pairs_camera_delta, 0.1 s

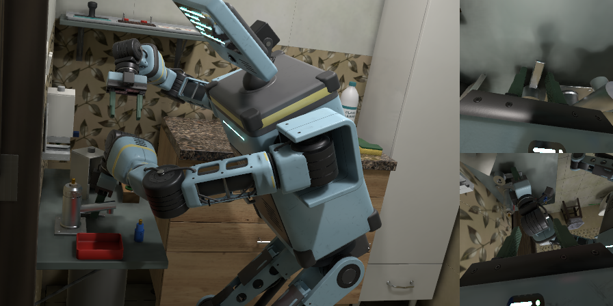R -296 -111 1570, 4 92 -38, 95 8 30, 62. L -375 160 1545, -39 88 25, 10 32 -94, 36. Base. Camera 1441, 14 -94 -30

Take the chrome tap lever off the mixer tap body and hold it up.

L: position x=+0 y=+0 z=+0 grip=-36
